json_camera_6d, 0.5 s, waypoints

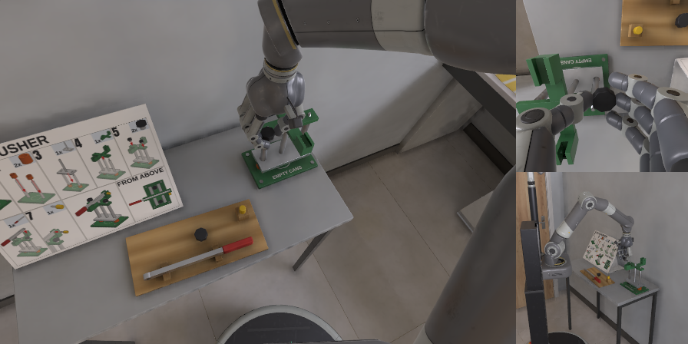R 26 -94 702, -7 49 87, -95 22 -20, 28, tips 0 -24 175, 30 17 176, 0 27 179, -30 18 176. Base. Camera 804, 7 -49 -87
{"arm": {"position": [0.026, -0.094, 0.702], "rotation": [0.293, 0.843, -0.451, -0.953, 0.222, -0.205], "gripper": 0.028, "thumb": [0.000, -0.024, 0.175], "index": [0.030, 0.017, 0.176], "middle": [0.000, 0.027, 0.179], "ring": [-0.030, 0.018, 0.176]}, "base": [0.000, 0.000, 0.000]}

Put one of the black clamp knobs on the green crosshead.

{"arm": {"position": [0.122, -0.170, 0.731], "rotation": [0.481, 0.781, -0.399, -0.874, 0.391, -0.288], "gripper": 0.013, "thumb": [0.000, -0.016, 0.172], "index": [0.030, 0.017, 0.176], "middle": [0.000, 0.014, 0.175], "ring": [-0.030, 0.018, 0.176]}, "base": [0.000, 0.000, -0.001]}
